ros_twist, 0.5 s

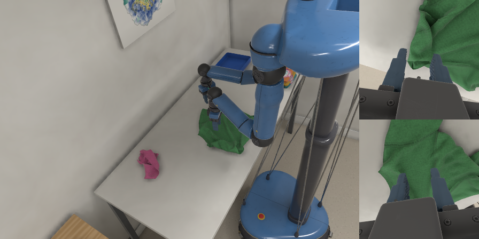R 536 -84 988, -4 -3 -100, -51 -86 5, 36. L 383 108 997, 1 2 -100, 21 -98 -1, 39. Base. Camera -182 1037 2086, 49 -55 -68, -83 -54 -16

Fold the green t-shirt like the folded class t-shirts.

right_twist: {linear: {x: 0.065, y: 0.069, z: -0.001}, angular: {x: -0.03, y: -0.01, z: -0.70}}
right_gripper: {position: 0.036}
left_twist: {linear: {x: 0.011, y: -0.021, z: -0.002}, angular: {x: -0.02, y: 0.01, z: 0.69}}
left_gripper: {position: 0.039}
cmd_vel: {linear: {x: 0.000, y: 0.000}, angular: {z: 0.000}}
